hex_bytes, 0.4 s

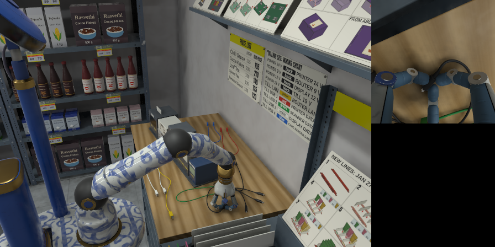R 152 936 982, -1 100 -1, -81 0 58, 11, tips 0 -16 132, 11 7 131, -10 6 131. Base. Camera 1790, -1 46 89, 100 2 0

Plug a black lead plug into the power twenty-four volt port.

7AC80583E800800800FFF800800800800800800800800800800800800
